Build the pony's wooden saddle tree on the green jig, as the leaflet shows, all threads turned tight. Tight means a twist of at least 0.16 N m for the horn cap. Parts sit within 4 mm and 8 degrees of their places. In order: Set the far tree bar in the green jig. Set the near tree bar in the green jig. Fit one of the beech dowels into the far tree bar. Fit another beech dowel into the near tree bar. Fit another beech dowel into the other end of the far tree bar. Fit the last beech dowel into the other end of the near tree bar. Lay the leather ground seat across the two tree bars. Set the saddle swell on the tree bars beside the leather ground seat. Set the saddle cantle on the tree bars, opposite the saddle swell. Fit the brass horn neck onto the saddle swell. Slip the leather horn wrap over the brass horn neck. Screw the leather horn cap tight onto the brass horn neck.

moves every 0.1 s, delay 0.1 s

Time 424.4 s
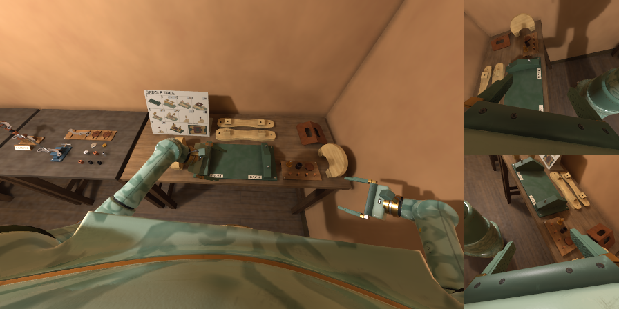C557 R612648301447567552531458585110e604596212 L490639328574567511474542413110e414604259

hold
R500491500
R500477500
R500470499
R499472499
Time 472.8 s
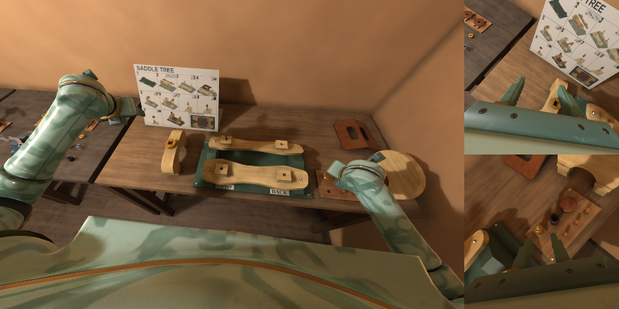C557 R606632311539582541572500431036e605596220 L412594353484579560597500526066e382578266

R526525486500508499500
R512519493500504500500
R504512498
R500506500
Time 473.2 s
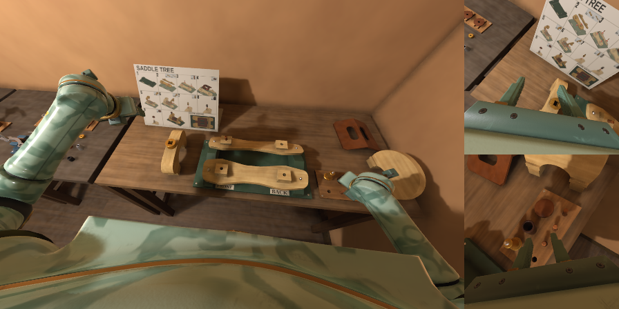C557 R618642304545582535562500422036e608594214 L412594353484579560597500526066e382578266

R499503500
hold
hold
hold
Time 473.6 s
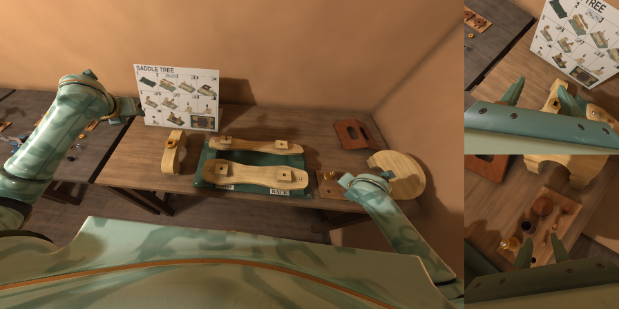C557 R618644304545582535562500422036e607594214 L412594353484579560597500526066e382578266

R500507500500500499500
R500514501
R500518501
R500516500
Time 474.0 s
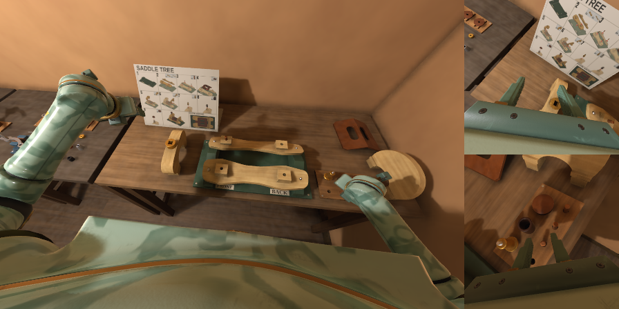C557 R618647305545582535562499422036e607595215 L412594353484579560597500526066e382578266

R500513499
R500510499
R500506500
R500503500
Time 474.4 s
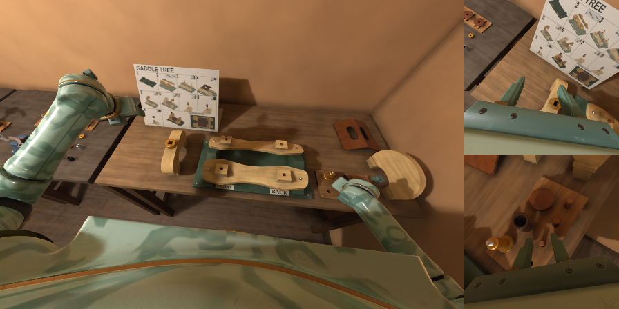C557 R618653305545582535562499422036e606595215 L412594353484579560597500526066e382578266

R499501500
hold
R500500500
R500500500500500500464
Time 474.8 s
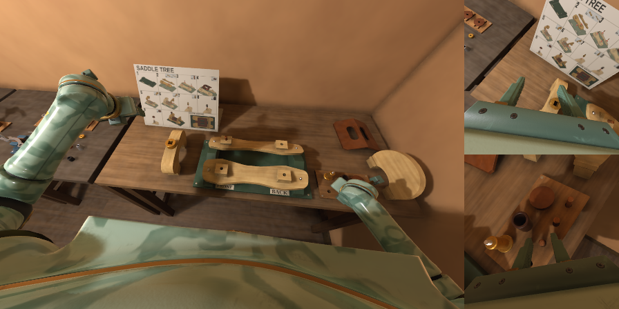C557 R618653305545582535562499422036e606595215 L412594353484579560597500526066e382578266

hold
hold
hold
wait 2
R501490500
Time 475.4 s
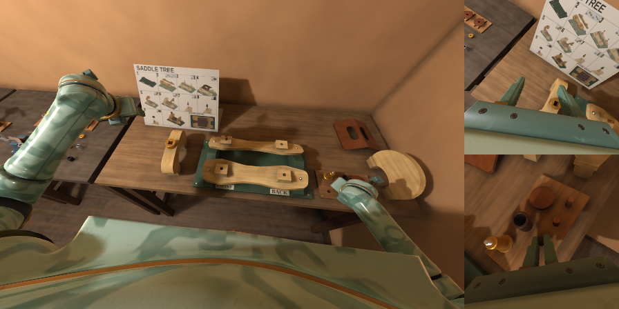C557 R618653305545582535562499422010e606595215 L412594353484579560597500526066e382578266

R499479500
R489470501500497500500
R477465503500494500500e497502499
R462465506500489499500e493506503
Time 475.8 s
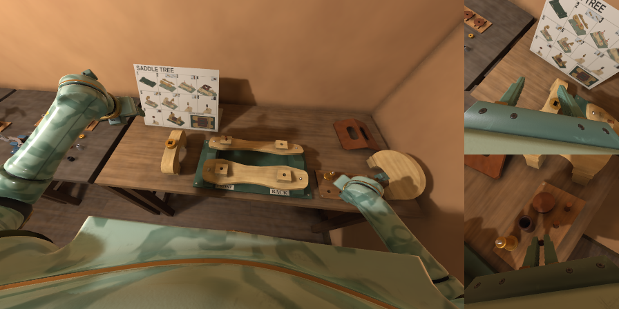C557 R616646305545582536563499423010e607595215 L412594353484579560597500526066e382578266

R450467509500485500500e490509507
R443471510500483500500e487510512
R440474510500482500500e483512515
R438477510500481500500e480513518
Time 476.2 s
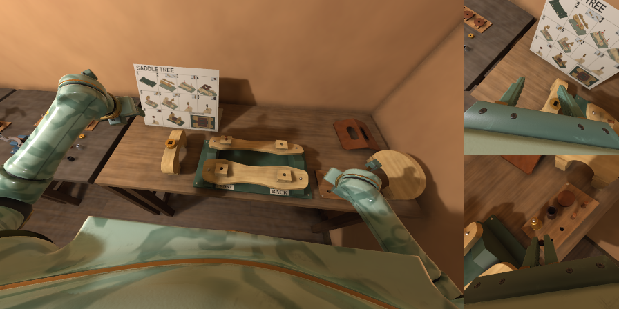C557 R597632308537582544577499436010e603598217 L412593353484579560597500526066e382578266

R437479510500481501500e477514521
R436481510500481501500
R436482510500481500500 L500500500
R436483509500481500500
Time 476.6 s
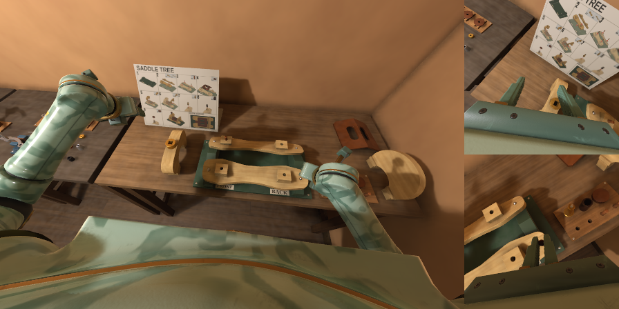C557 R571623312524582552591499459010e593603226 L412594353484579560597500526066e382578266

R435485509500481501500
R435487509500481501500
R435488509501481501500e467504526
R434490508501481501500
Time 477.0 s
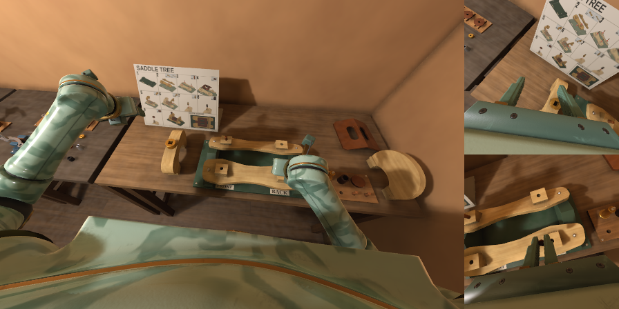C557 R544617316510582556599499485010e580607238 L412594353484579560597500526066e382578266

R434493508500480500500
R434496508500480500500
R434500508500480501500
R436507507500481501500
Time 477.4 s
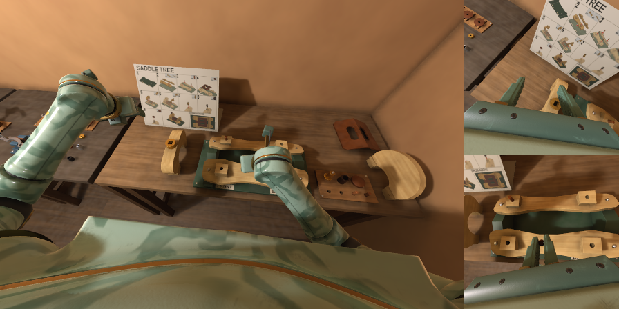C557 R520614320496582557599498510010e567607249 L412594353484579560597500526066e382578266

R440515506500482501500e484491523
R456523505500487501500
R475527503500492501500
R491521501
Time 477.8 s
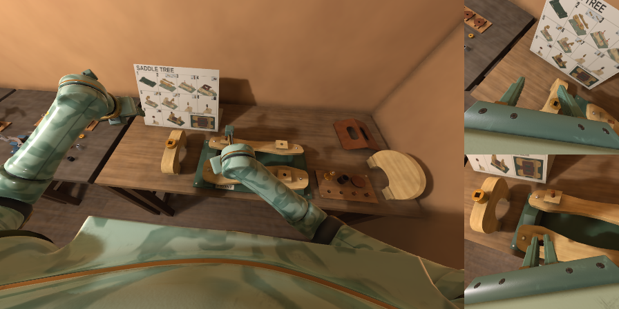C557 R493620323481582554593498537010e560603259 L412594353484579560597500526066e383578266

R499512500
R501506499499500501500
R501505499
hold
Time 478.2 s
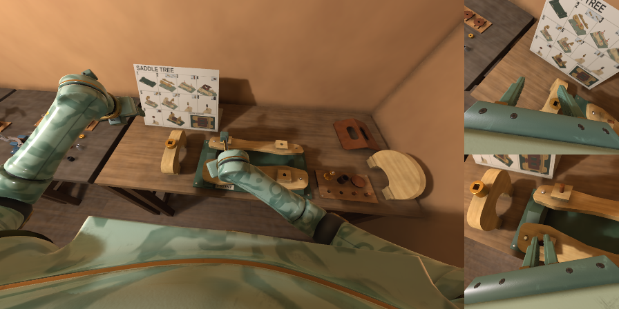C557 R490626323478582553592499540010e562603260 L412594353484579560597500526066e382578266

R501502500
hold
hold
hold
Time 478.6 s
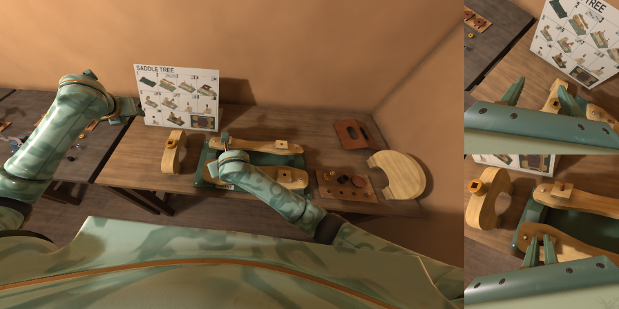C557 R490627323478582553592499540010e562603260 L412594353484579560597500526066e382578266

R500501500
R500503500
R500505500
R500506500
R501505500
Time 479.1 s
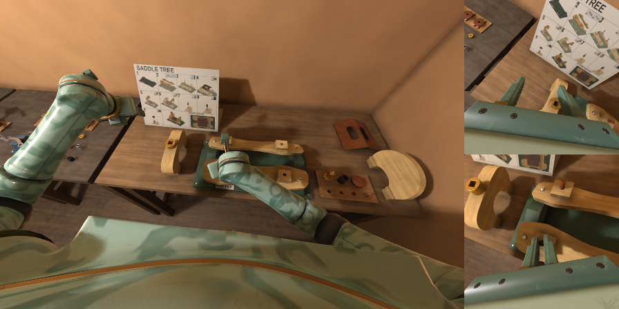C557 R490628324478582553592499540010e562603260 L412594353484579560597500526066e382578266

R501505499
R500506499
R500507500
R501507500
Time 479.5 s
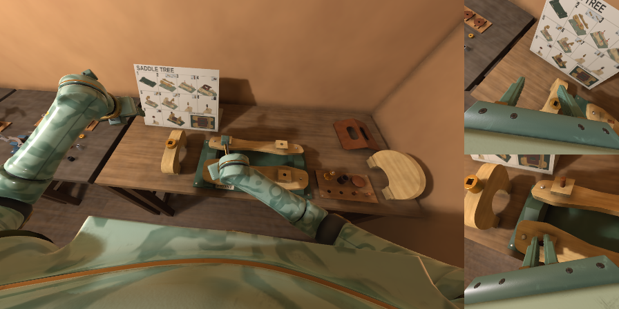C557 R490630324478582553592499540010e563603260 L412594353484579560597500526066e382578266

R501508500
R501510500
R501510500499500499500
R501510500
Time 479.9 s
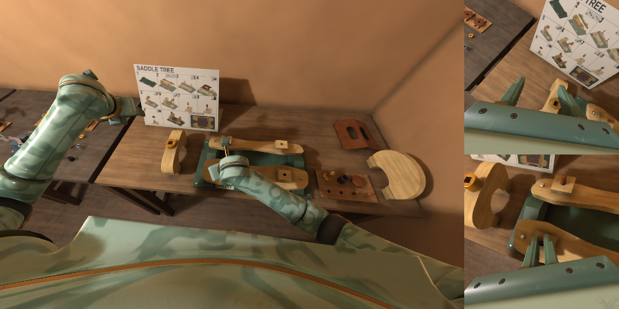C556 R490632324478582553592499540010e564603260 L412594353484579560597500526066e382578266

R501510500
R501511500
R501513500
R501514500
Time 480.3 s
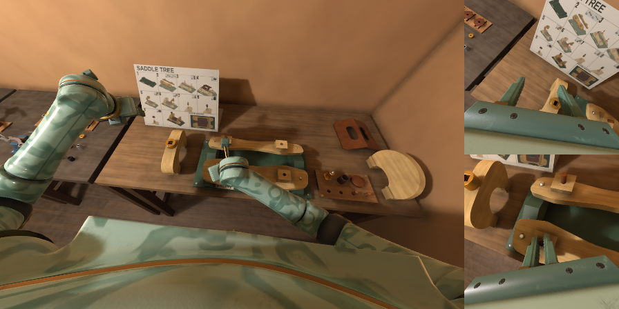C556 R490633324477581554592499540010e564603260 L412593354484579560597500526066e382578266

hold
R500500501499500500500
R500500500499500499500
R500500501
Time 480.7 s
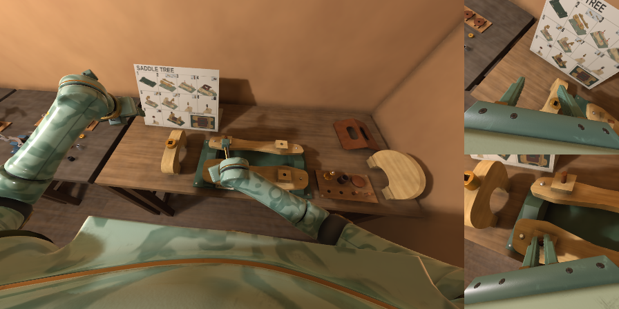C557 R490633323477581554592499540010e565603259 L412594353484579560597500526066e383578266

hold
hold
hold
R501500500499500500516
